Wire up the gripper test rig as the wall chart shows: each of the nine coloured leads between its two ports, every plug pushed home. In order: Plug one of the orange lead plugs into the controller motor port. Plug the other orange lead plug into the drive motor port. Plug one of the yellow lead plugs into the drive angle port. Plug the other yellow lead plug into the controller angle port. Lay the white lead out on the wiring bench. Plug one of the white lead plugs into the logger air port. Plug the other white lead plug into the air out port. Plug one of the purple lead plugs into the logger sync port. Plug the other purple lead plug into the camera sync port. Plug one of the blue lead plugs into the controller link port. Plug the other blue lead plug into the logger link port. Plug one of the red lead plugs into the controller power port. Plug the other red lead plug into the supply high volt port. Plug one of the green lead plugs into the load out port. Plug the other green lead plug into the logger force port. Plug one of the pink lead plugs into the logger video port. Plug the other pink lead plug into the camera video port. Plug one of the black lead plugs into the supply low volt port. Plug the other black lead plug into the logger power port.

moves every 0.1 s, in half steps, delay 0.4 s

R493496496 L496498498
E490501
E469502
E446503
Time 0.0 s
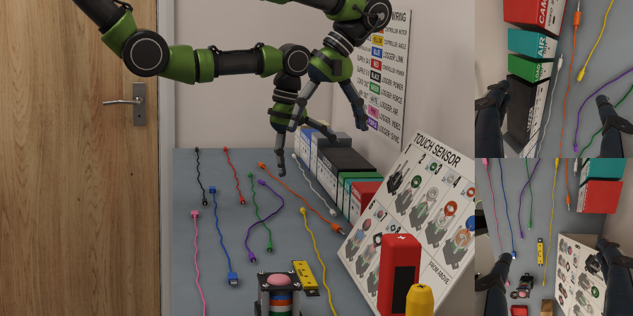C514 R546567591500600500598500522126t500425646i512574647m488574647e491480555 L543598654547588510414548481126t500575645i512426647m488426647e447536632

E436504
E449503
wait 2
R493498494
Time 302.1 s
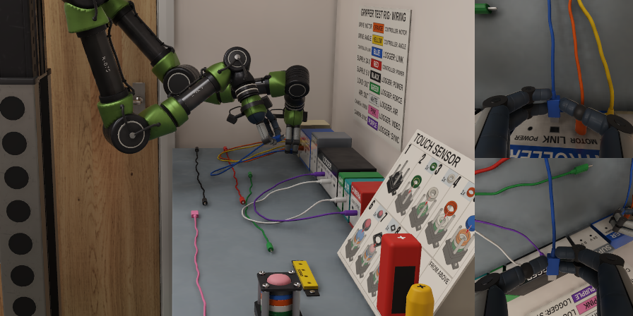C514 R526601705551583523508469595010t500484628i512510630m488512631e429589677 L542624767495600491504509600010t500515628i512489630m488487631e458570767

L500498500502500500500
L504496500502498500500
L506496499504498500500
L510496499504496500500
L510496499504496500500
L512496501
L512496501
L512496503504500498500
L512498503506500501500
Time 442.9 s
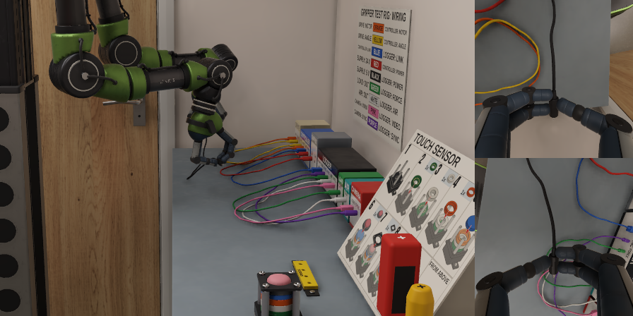C514 R491608677535591520578459548006t500488628i512511630m488511630e411548629 L479610799512599507404510527005t500512626i512490629m488489629e415546748

R590368481477454466500 L582412384507558487500
R590368481473456471500 L584410384507558489500
R588370481470456475500 L584410384507558491500
R582380482470460481500t500511494i500491495m500491495 L584410384507558493500
R572392485471464485500t500511493i500490495m500490495 L584410384509558495500
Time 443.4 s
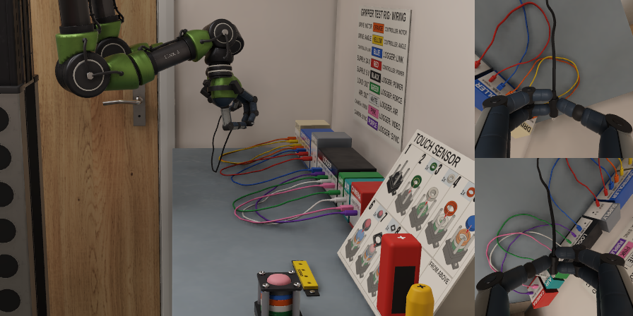C514 R508582674550582527544449574005t500488627i512510630m488510630e414548631 L496592776527596507425516564005t500512626i512490629m488489629e410547742

R556416488477472490500t500511494i500491495 L584410384508558497500
R537440490483482494500t500508496i500493497m500493497 L582410384508556501500
R521466494490490497500i500493496 L578416391508552503500
L568426404508546503500
Rt500509495m500492496 L552442427506536503500
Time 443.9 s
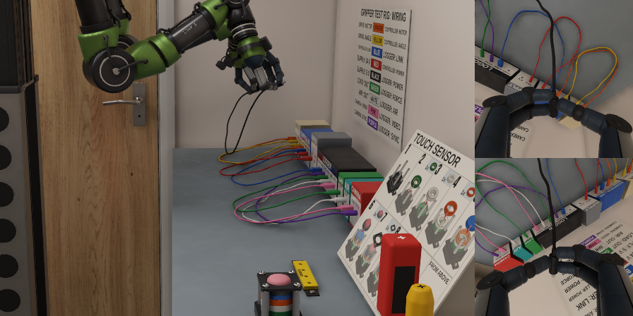C514 R526558670554580527513460591005t500488627i512510630m488510630e427546637 L513574753533594501456515589005t500512626i512490629m488489629e418546739

L536458447504526502500
L519474470502516500500
hold
hold
hold
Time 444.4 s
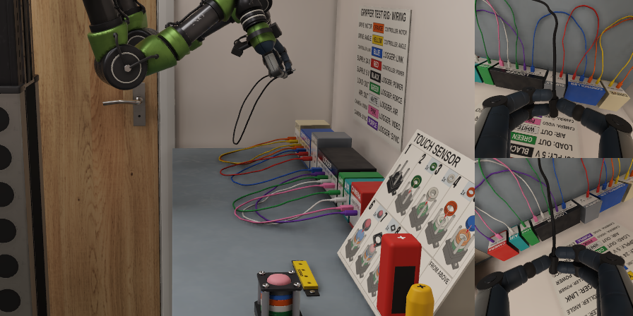C514 R530552669553581526507465594006t500488628i512511630m488510630e433544640 L528559733530595495488509599005t500512626i512490629m488489629e435540732

hold
hold
hold
R496498500 L498500502
hold
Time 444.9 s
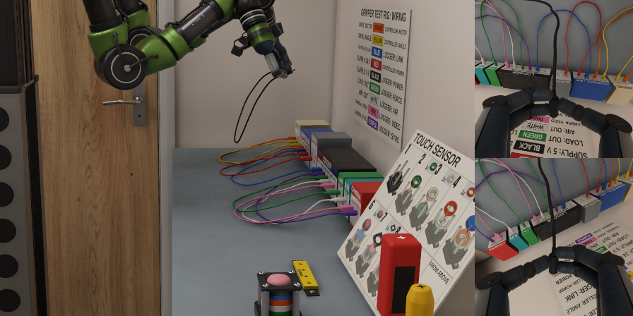C514 R530552670553581526507465594006t500488628i512511630m488510630e433544640 L529558731530595494492508599005t500512626i512490629m488489629e437540731

L496500502
hold
hold
hold
hold
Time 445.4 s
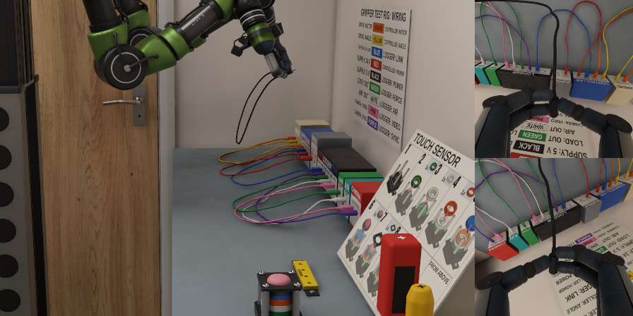C514 R529552669553581526507465594006t500488628i512511630m488510630e433544640 L529558731530595494492508599005t500512626i512490629m488489629e437540731

R498500500 L498500500
R498506500e504506502 L498506500e504506500
R498518500e504518502 L498518500e504518500
R496532500e504532502 L498532500e504532500
R496544500e502544500 L498544500e502544500
R498558500e500552500 L498558500e500552500
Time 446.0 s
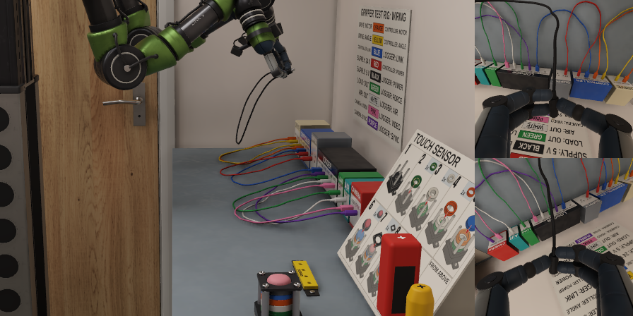C514 R529552670553581526507465594006t500488628i512511630m488510630e433544640 L529558731530595494492508599005t500512626i512490629m488489629e436540731

R498566500e498556500 L498566500e498556500
R498564500e498558500 L498564500e500558500
R496560500e502558500 L498560500e502558500
R496556500e504558502 L498556500e502558500
R496556500e504558502 L498556500e502558500
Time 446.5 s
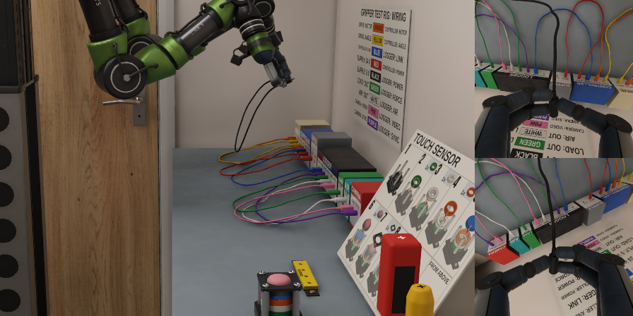C514 R529559670553581526507465594006t500488628i512511630m488510630e433551640 L529565731530595494492508599005t500512626i512490629m488489629e436546731

R498556500e504558502 L498556500e502558500
R498558500e504558502 L498556500e502558500
R498558500e504558502 L498556500e502558500
R498558500e502558502 L498556500e502558500
R498556500e504558502 L496556500e502556500
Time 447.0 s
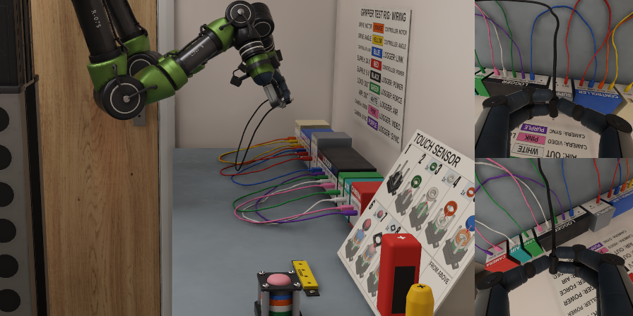C514 R529572670553581526507465594006t500488628i512511630m488510630e432562639 L529577731530595494492508599005t500512626i512490629m488489629e436558731

R498558500e502556500 L496558500e502556500
R498554500e502556502 L496556500e502556500
R498554500e504556502 L498554500e504556500
R498556500e502556502 L498556500e504556500
R498556500e502556502 L498554500e504556500
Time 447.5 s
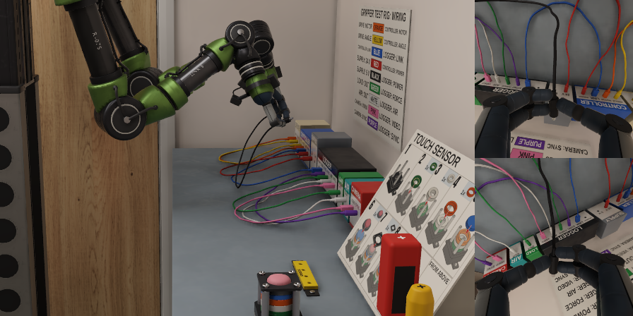C514 R529583670553581526507465594006t500488628i512511630m488510630e432574639 L529589731530595494492508599005t500512626i512490629m488489629e436569731

R498552500e504556502 L498552500e504554500
R496542500e508554503 L498544500e508554499
R498530500e508542505 L498530500e508540499
hold
hold
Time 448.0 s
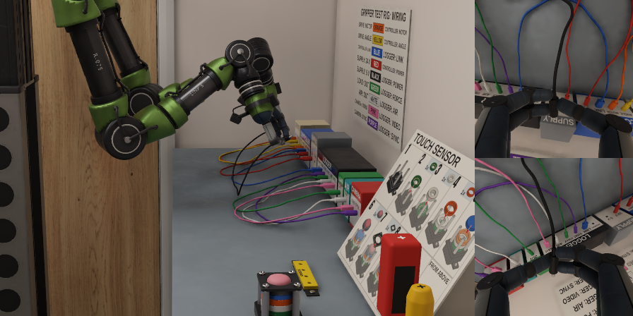C514 R529595670553581526507465594006t500488628i512511630m488510630e432585639 L529600731530595494492508599005t500512626i512490629m488489629e436581731

hold
hold
hold
R496500502502500496500 L504500500502504504500
R495500506505500490500 L512502501505506511500
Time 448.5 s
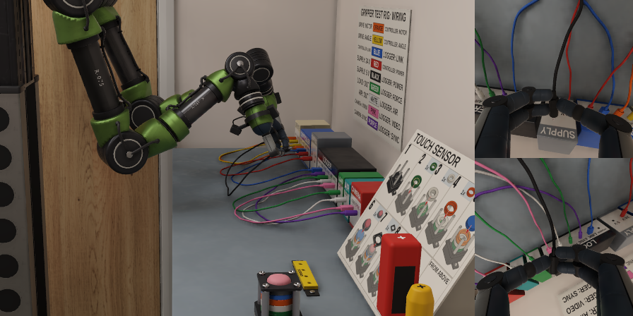C514 R529601670553581526507465594006t500488628i512511630m488510630e433593640 L529606731530595494492508599005t500512626i512490629m488489629e437588731

R495500512508500483500 L526512503506510521500
R494502516512500477500 L536524504509512529500
R494502521512500479500 L544544505509512533500
R495502528509498487500 L548562503508510535500
R495500530502498502500 L548572503507506531500
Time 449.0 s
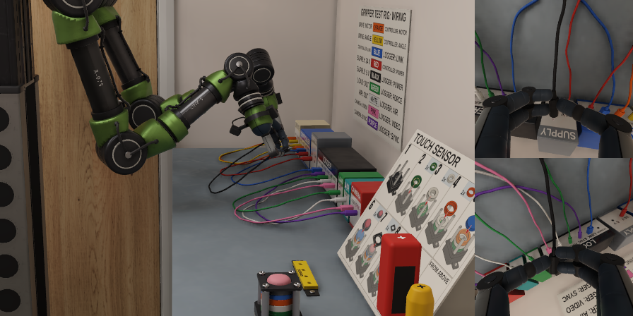C514 R529601670555579527506464593006t500488628i512511630m488510630e432593639 L530607731528596495493508599005t500512626i512490629m488489629e438588731

R497498528497498514500 L548570505504504522500
R498498522494498517500 L542556504503500514500
R498498516494498517500 L538540506501500508500
R497498510495498512500 L528522503
L518510502
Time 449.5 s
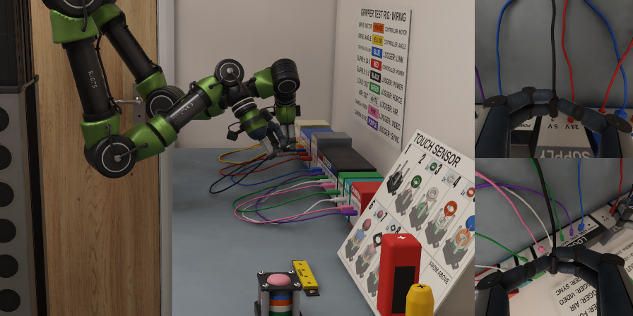C514 R529601674562572532502458591006t500488628i512511630m488510630e427594638 L538616732507600499499501600005t500512626i512490629m488489629e451580729

L510502501
R496498500500500502500
R498498500
hold
L498500500
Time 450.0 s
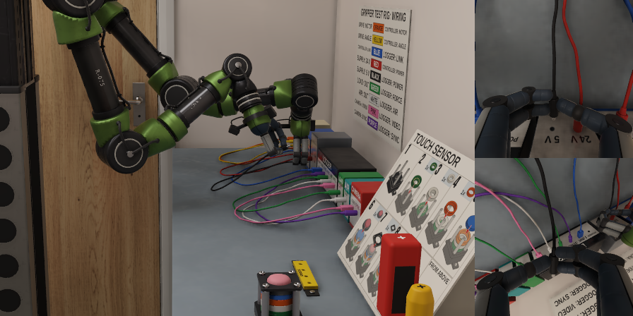C514 R529601677555578529505462592006t500488628i512511630m488510630e432593641 L545624733499600500500500600005t500512626i512490629m488489629e460573729

hold
hold
L498498500
L502498500
L506498499500502498500
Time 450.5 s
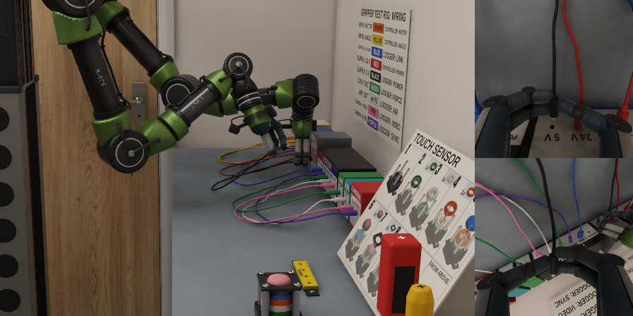C514 R529601677554579529505462592006t500488628i512511630m488510630e433593641 L546624733499600500500500600005t500512626i512490629m488489629e461573729

L510498499500504498500
L512498499
L514496499
L512496499
L514496501
L512498501
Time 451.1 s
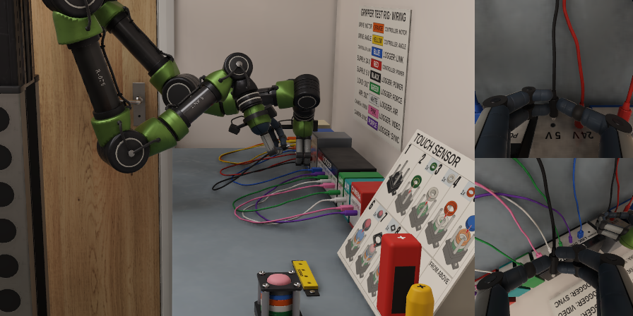C514 R529601677554579529505462592006t500488628i512511630m488510630e433593641 L547624733500600500501500600005t500512626i512490629m488489629e461572729

L514498501
L516496502
L520496502
L522496502
L524494502
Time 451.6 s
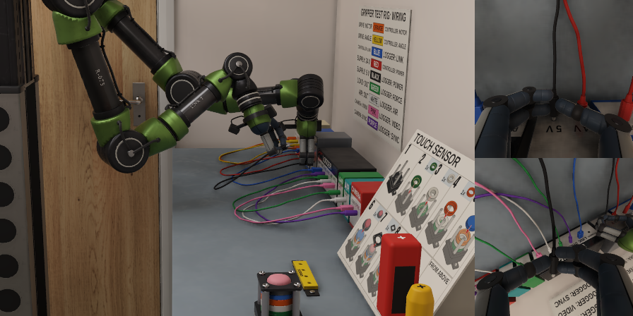C514 R528601677554579529505462592006t500488628i512511630m488510630e433593641 L550624733500600500501500600004t500511625i512491629m488489630e464570728

hold
L502502500500500500500
hold
hold
hold
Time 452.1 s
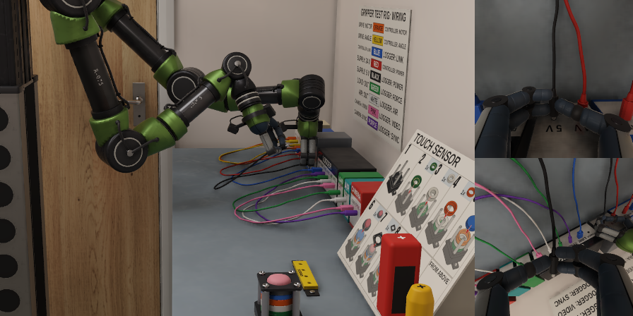C514 R528601677554579529505462592006t500488628i512511630m488510630e433593641 L550625733499600500501500600003t500510625i512490630m488489630e466568728

hold
hold
L502498500
L502494500500498500500
L500492500
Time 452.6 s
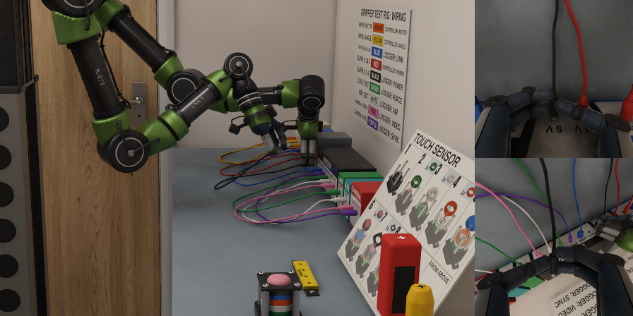C514 R529601677554579529505462592006t500488628i512511630m488510630e433593642 L550625733499600500501500600003t500510625i512490630m488489629e465569728

L500492500500496500500
L500492500
hold
hold
L502494500500500500500
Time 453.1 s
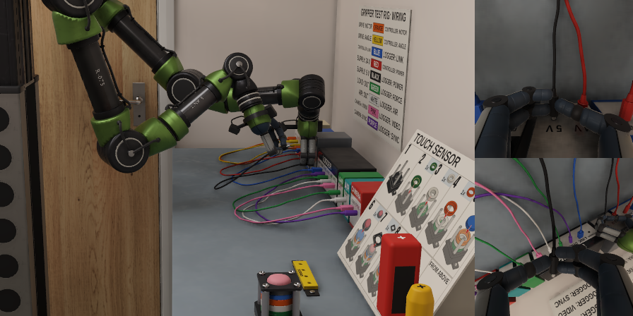C514 R529601677554579529505462592006t500488628i512511630m488510630e433593641 L550624733499600500500500600003t500510625i512490629m488489630e465569728

hold
hold
L504496500
L506496501
L512494501
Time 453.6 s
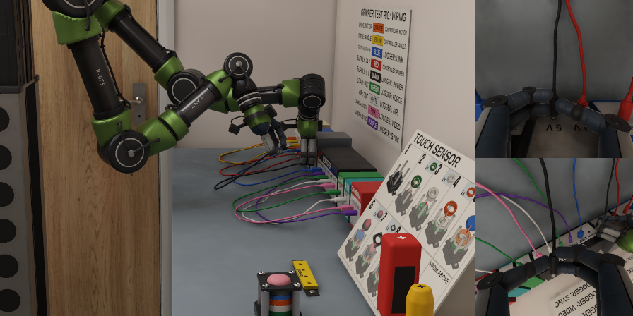C514 R529601677554579529505462592006t500488628i512511630m488510630e433593641 L550624733499600500500500600003t500510625i512490629m488489630e465569728

L516494502
L522494502
L526494505
L528492505
L530492505
hold
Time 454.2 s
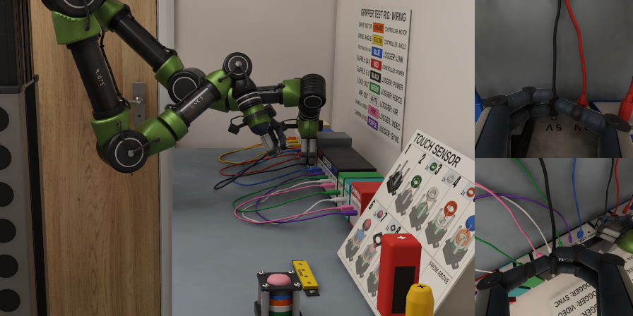C514 R528601677554579529505462592006t500488628i512511630m488510630e433593641 L550624733498600500500500600003t500510625i512490630m488489630e466568728

hold
hold
hold
L524490502
L520490502
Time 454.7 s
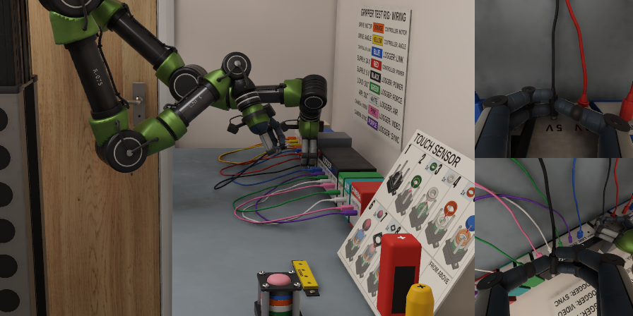C514 R528601677554579529505462592006t500488628i512511630m488510630e433593642 L550625733497600500500500600003t500509625i512489630m488489630e467566728

L514490501
L508490501
L504490500500502496500
L502490500
L502492500
L502492500
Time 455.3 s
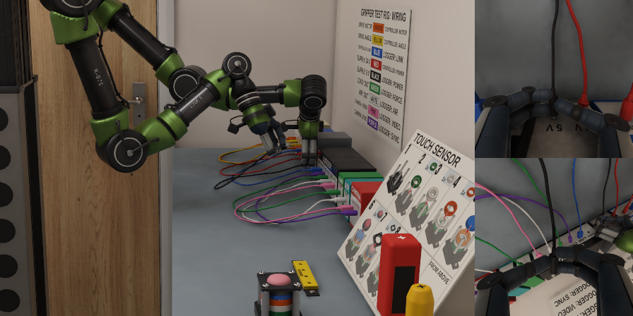C514 R528601677554579529505462592006t500488628i512511630m488510630e433593642 L550625733498600500500500600003t500509625i512489631m488489630e467567728

hold
hold
hold
L506494501
L508494501
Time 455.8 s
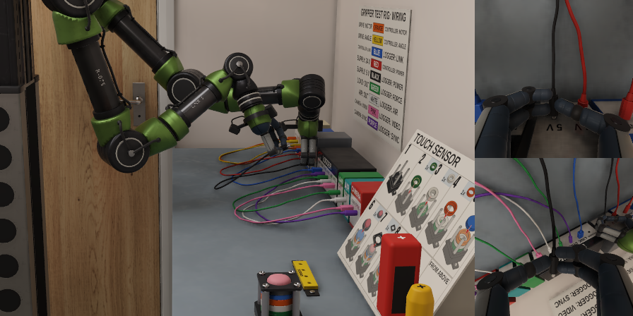C514 R529601677554579529505462592006t500488628i512511630m488510630e433593641 L550624733499600500501500600003t500510625i512490630m488489630e465569728

L512494501
L518492502
L522492502t500491495i500510495m500510495
L526492503
L528490503
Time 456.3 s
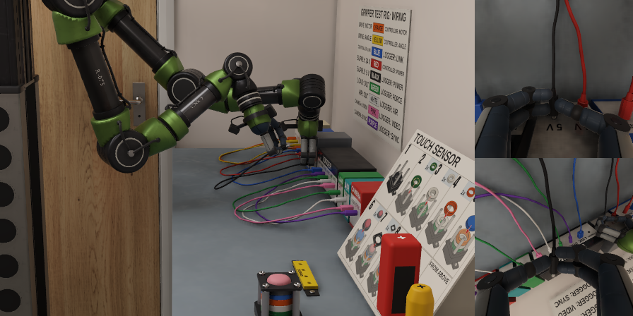C514 R528601677554579529505462592006t500488628i512511630m488510630e433593641 L550624733499600500501500600003t500510625i512490630m488489630e465569728

L530490503
hold
hold
hold
hold
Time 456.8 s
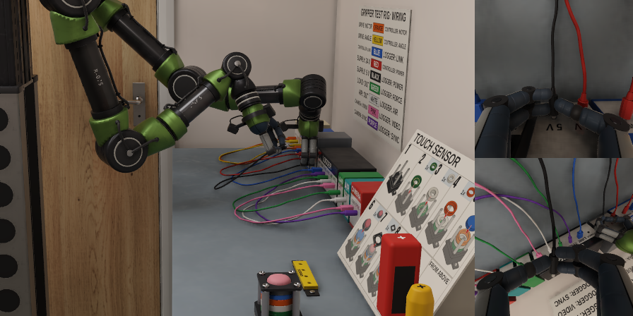C514 R528601677554579529505462592006t500488628i512511630m488510630e433593642 L550624733498600500501500600003t500509626i512489631m488489630e467566728

L520492502
L510496501
L506496501
L504498500
L504498500
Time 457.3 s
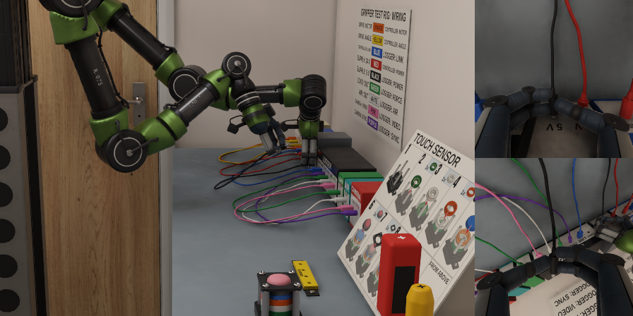C514 R528601677554579529505462592006t500488628i512511630m488510630e433593642 L551624733498600500501500600003t500509626i512489632m488489630e467566728

hold
hold
hold
hold
L498500500
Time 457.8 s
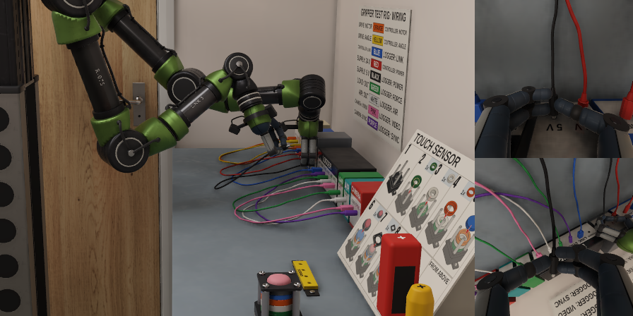C514 R529601677554579529505462592006t500488628i512511630m488510630e433593642 L550624733499600500501500600003t500509626i512489631m488489630e465568728

hold
hold
hold
L498498500
hold
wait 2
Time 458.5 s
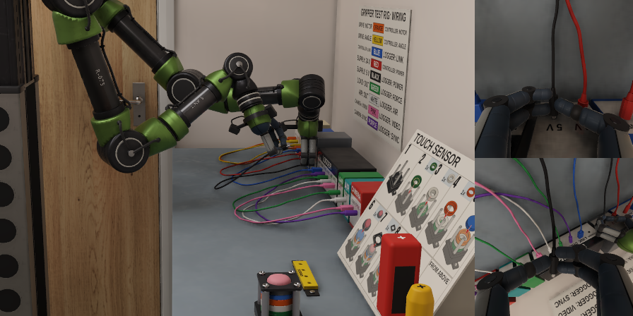C514 R529601677554579529505462592006t500488628i512511630m488510630e433593641 L550624733500600500501500600003t500509626i512489631m488489630e465569728

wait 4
Lt500493495i500508495m500509495
Lt500497498i500503498m500503498
Lt500501500i500499500m500499500
Lt500502500i500498500m500498500
Lt500503500i500496500m500497500
Lt500503501
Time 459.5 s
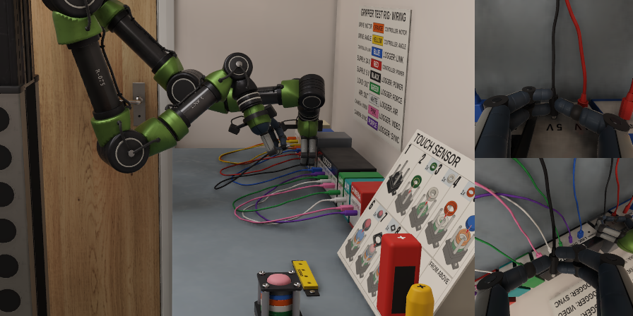C514 R529601677554579529505462592006t500488628i512511630m488510630e433593641 L550624733500600500501500600003t500510626i512490631m488489630e465569728

Lm500498500
Lt500502501
hold
L500496500500498500500t500501500
L504496500
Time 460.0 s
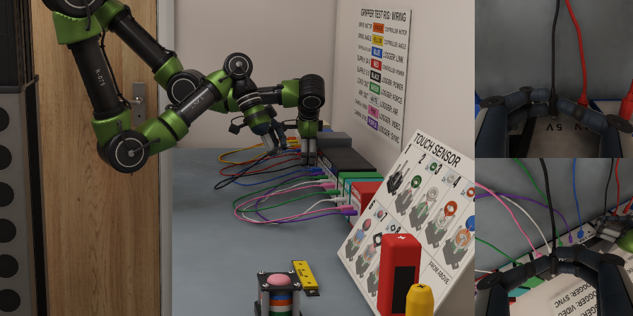C514 R529601677554579529505462592006t500488628i512511630m488510630e433593641 L550624733500600500501500600010t500513626i512486631m488486630e465569728

L504494500500496500500
L502496500500496500500t500498500
L500496500
hold
Lt500499499
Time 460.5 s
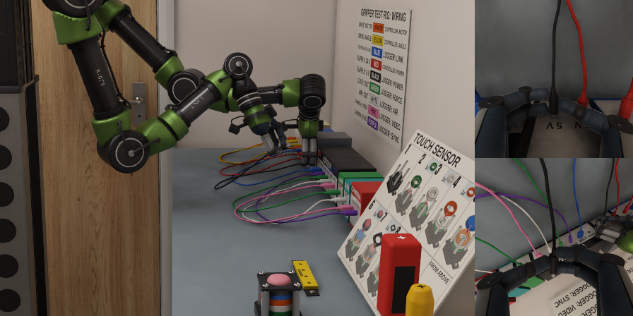C514 R529601677554579529505462592006t500488628i512511630m488510630e433593641 L551624733500600500500500600012t500514626i512485631m488485630e466568728

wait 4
L498496498
hold
hold
hold
Lt500505504i500504500m500503501
L498500500i500505500m500505501
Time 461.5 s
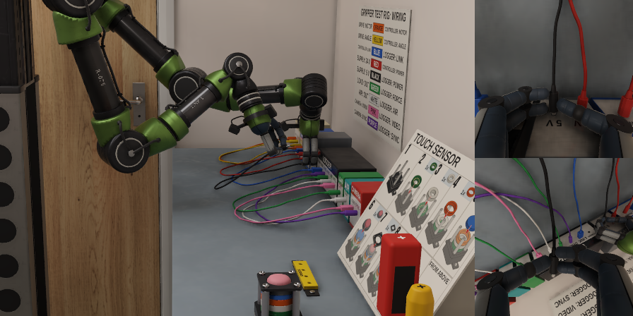C514 R529601677554579529505462592006t500488628i512511630m488510630e433593641 L551624733500600500498500600010t500512626i512485631m488485630e466567728

Lt500504503i500505500m500505500
Li500501500m500506500
Lm500506499
Lt500498499i500503499m500502499
Lt500492495i500507496m500505496
Lt500487492i500511494m500509494
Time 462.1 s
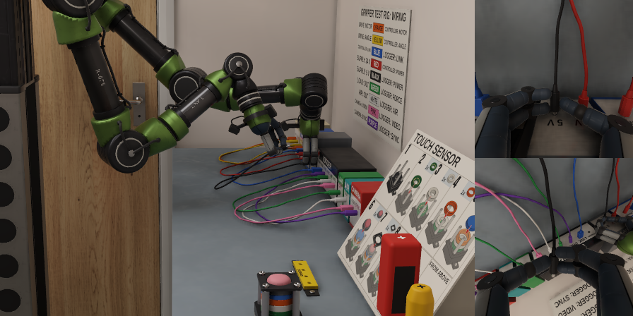C514 R529601677554579529505462592006t500488628i512511630m488510630e433593641 L551624732500600500499500600011t500517629i512489631m488489631e466567728

Lt500486492i500511494m500511493
Lt500488493
L498498500t500490495i500512493m500511493
hold
hold
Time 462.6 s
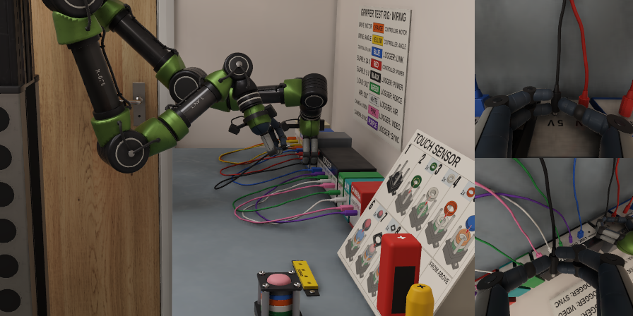C514 R529601677554579529505462592006t500488628i512511630m488510630e433593641 L551624732500600500499500600006t500513627i512491630m488491630e466567728

hold
L500498500
L504498500
L508496501
L512496501
L516496502i500512491
L516496502
hold
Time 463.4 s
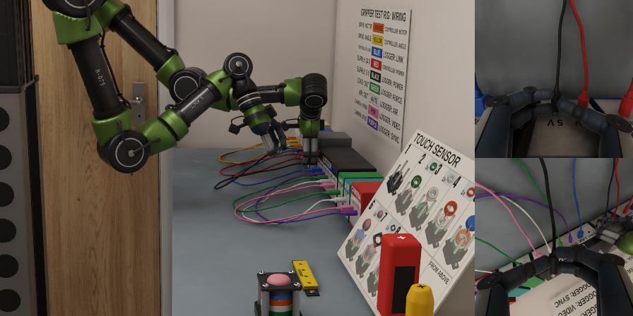C514 R529601677554579529505462592006t500488628i512511630m488510630e433593641 L551624732500600500498500600004t500512627i512491631m488491630e466567728

L512498501
hold
L512498501t500489494i500511494m500510494
hold
hold
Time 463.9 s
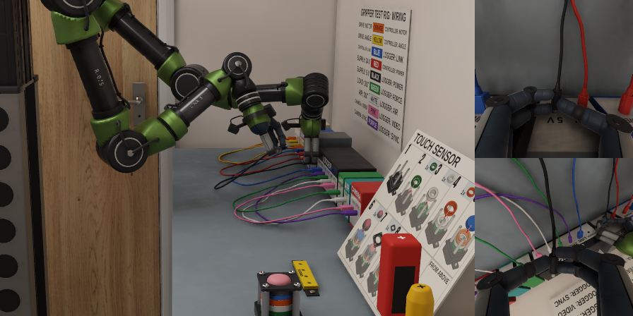C514 R528601677554579529505462592006t500488628i512511630m488510630e433593641 L552623733499600500498500600004t500513627i512491630m488491630e468565728

L508498501
L506498501
L504498498
L502498498
hold
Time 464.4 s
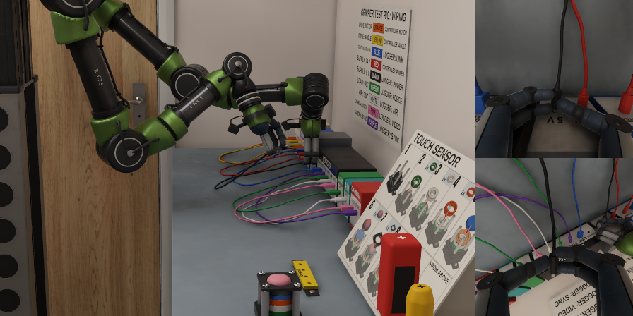C514 R528601677554579529505462592006t500488628i512511630m488510630e433593641 L552623733500600500499500600004t500512627i512491631m488491630e468565728

hold
hold
L498498500
hold
hold
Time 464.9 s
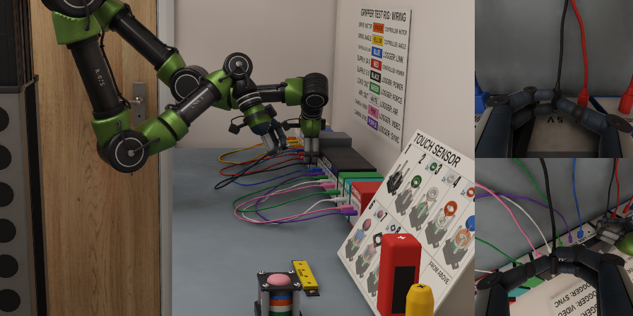C514 R529601678554579529505462592006t500488628i512511630m488510630e433593641 L552623733500600500499500600004t500512627i512491631m488491630e467566728

hold
L498498500
hold
hold
hold
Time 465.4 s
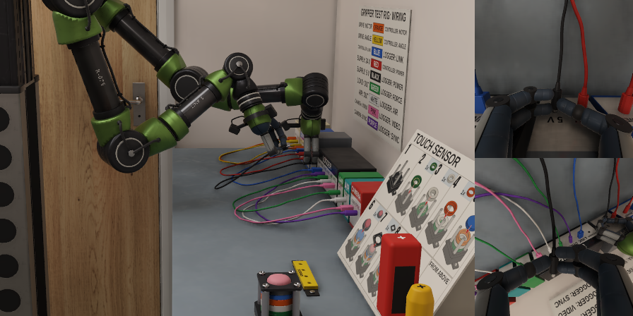C514 R529601677554579529505462592006t500488628i512511630m488510630e433593641 L552623733500600500499500600004t500512627i512491631m488491630e467567728

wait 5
Lt500494497i500506497m500506497
Lt500499500i500501500m500501500
Lt500501500i500499500m500499500
Lt500503500i500497500m500497500
Lt500504500i500496500m500497500
Li500497500m500497500
hold
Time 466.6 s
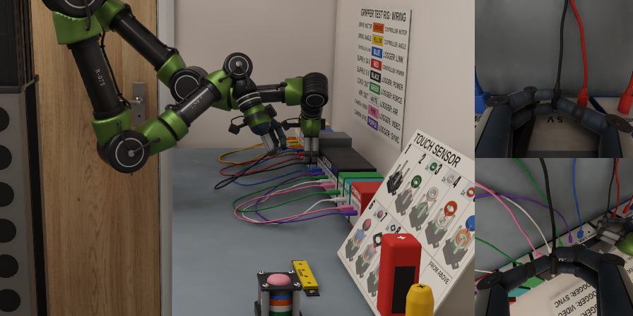C514 R529601677554579529505462592006t500488628i512511630m488510630e433593641 L552623733500600500499500600005t500513627i512491631m488491631e467567728

Lt500499500m500498500
Lt500497500m500498500
hold
L498500498
L494500497
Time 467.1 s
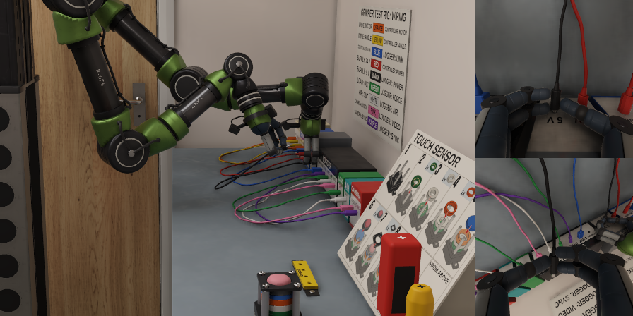C514 R529601678554579529505462592006t500488628i512511630m488510630e433593641 L552623733500600500499500600012t500517627i512487631m488488631e467567728

L490500499
L488500499
Lt500499499
Lm500501500
Lt500499499
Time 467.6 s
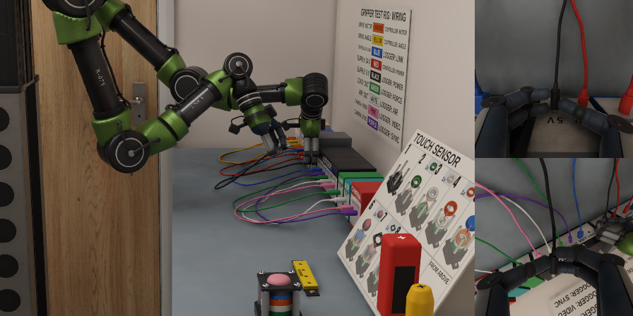C514 R529601678554579529505462592006t500488628i512511630m488510630e433593641 L552623732500600500499500600010t500514627i512487631m488487630e466567728

hold
Lt500499500
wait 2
Lt500504503i500506500m500505500
L496500500
Lm500505500
Lt500499500i500502498m500501499
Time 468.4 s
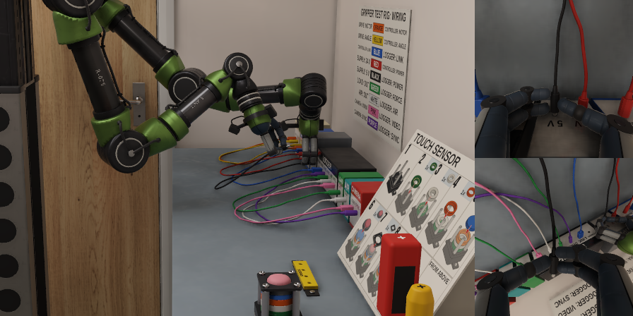C514 R529601677554579529505462592006t500488628i512511630m488510630e433593641 L551623732500600500499500600009t500514627i512487631m488487630e466568728

L498500502t500492495i500505496m500504497
Lt500487492i500508494m500507495
Lt500486491i500510494m500509495
Lt500489494i500511494m500509495
L498498500i500512493m500510495
